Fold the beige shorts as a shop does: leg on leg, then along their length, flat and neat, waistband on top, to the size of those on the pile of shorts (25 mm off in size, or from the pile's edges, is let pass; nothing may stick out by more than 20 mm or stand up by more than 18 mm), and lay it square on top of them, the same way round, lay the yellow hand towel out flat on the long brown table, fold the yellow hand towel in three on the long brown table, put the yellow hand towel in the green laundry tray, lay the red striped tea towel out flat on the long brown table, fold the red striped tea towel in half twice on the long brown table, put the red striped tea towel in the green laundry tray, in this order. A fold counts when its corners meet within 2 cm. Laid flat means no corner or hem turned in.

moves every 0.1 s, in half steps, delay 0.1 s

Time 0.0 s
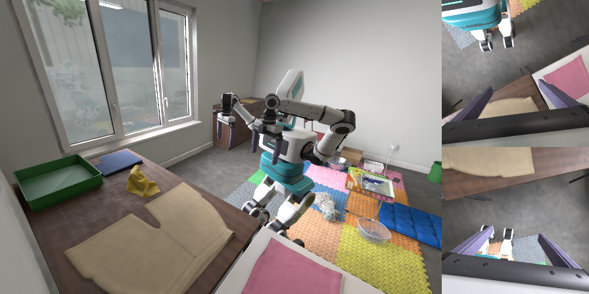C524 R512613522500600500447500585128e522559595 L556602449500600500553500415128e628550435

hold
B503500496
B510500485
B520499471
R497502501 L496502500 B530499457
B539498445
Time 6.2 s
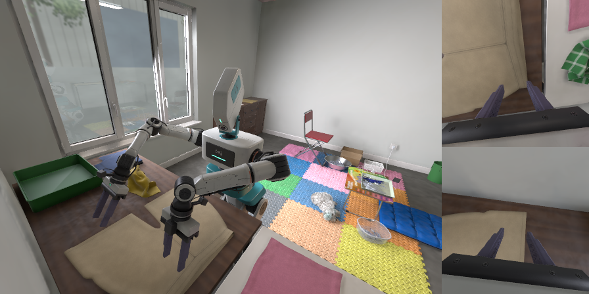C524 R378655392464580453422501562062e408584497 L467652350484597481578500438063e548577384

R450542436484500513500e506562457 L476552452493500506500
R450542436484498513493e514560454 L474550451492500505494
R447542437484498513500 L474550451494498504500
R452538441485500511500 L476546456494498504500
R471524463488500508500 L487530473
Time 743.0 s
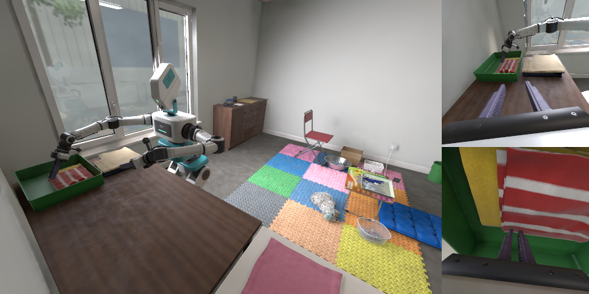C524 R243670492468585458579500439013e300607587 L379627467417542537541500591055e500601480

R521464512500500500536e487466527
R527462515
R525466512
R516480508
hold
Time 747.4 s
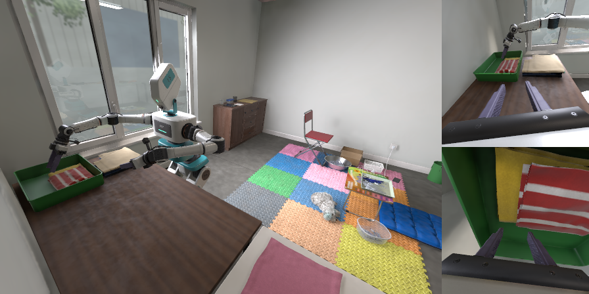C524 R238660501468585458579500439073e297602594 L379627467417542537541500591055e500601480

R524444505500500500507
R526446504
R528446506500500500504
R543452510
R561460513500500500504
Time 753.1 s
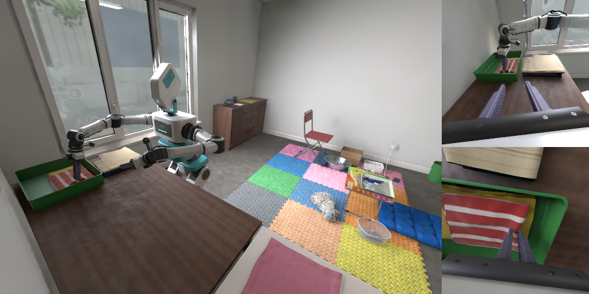C524 R291666484487598483579500439014e315599568 L379627467417542537541500591055e500601480

R500520500
R500522500
R500520500
R501512498
hold
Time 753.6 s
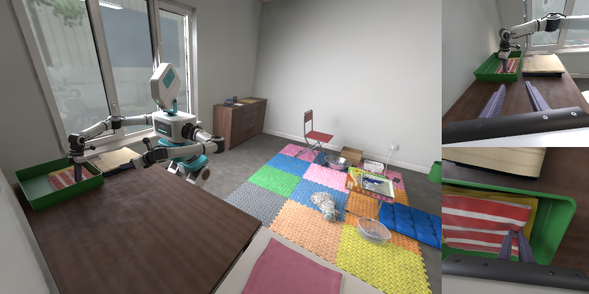C524 R291671483487598483579500439014e315602568 L379627467417542537541500591055e500601480

R500504500
hold
R500500500
R500488500
R500472500
R500464500
R502464501
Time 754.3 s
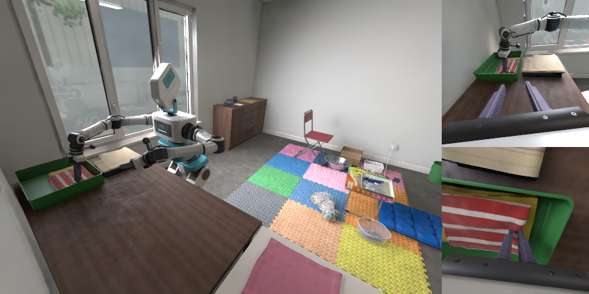C524 R291668483487598483579500439014e315601568 L379627467417542537541500591055e500601480

R500478500
R500492500
hold
hold
R507472505497500503515
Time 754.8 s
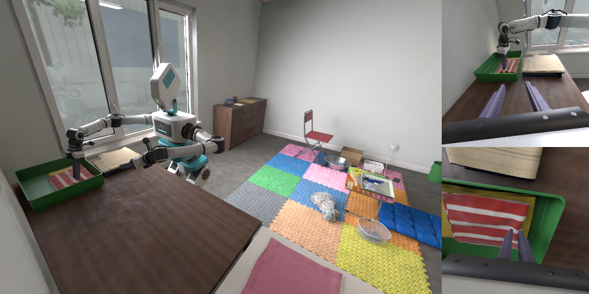C524 R291663484487598483579500439014e315598568 L379627467417542537541500591055e500601480

R513442509494500504530
R515428512493500506500
R516432513494500504540e490450531
R516432513494500504540e493454529
R518434514493500506540e493460529
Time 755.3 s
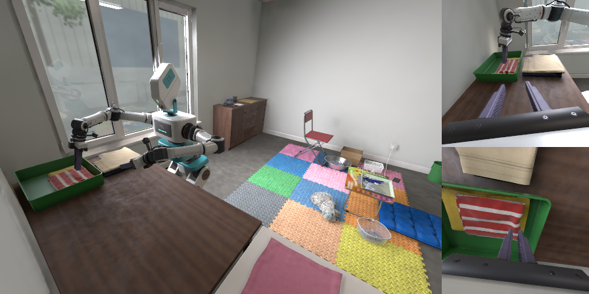C524 R294648486483596478579500439014e312589575 L379627467417542537541500591055e500601480

R534448522493500506540
R550462532494500504540
R556468539492500503540
R556470539492500503540
R557470537494500504531
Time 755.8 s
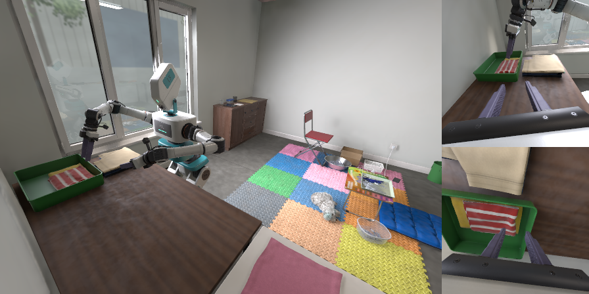C524 R306635494477593471579500439054e308578586 L379627467417542537541500591055e500601480

R559470536496500505539
R558470538494500504500
R557470537494500504508
R557470537494500504500
R557470537494500504508
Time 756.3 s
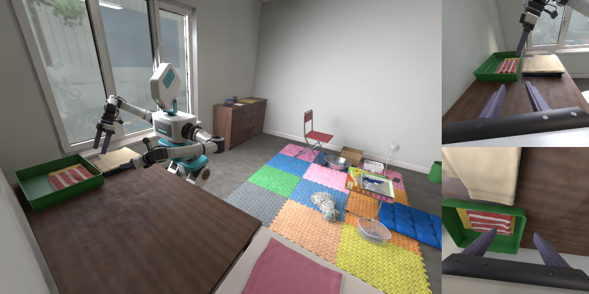C524 R322627504473589465579500439101e308571595 L379627467417542537541500591055e500601480

R556470539494500504500e515468521
R553472535496500505500
R533484521
R510496506500498500500
hold
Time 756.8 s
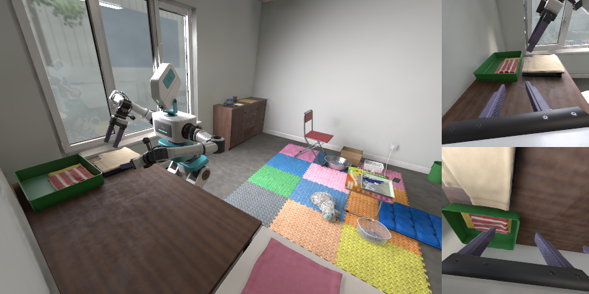C524 R334620512469586461579500439109e311563600 L379627467417542537541500591055e500601480

hold
hold
hold
hold
hold
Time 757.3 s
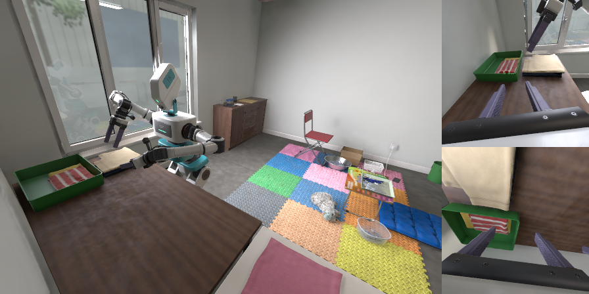C524 R334620512470587460579500439109e311564600 L379627467417542537541500591055e500601480

hold
hold
hold
hold
hold
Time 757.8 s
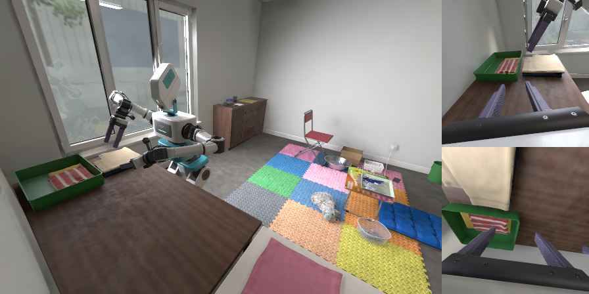C524 R334620512470587460579500439109e311564600 L379627467417542537541500591055e500601480

done
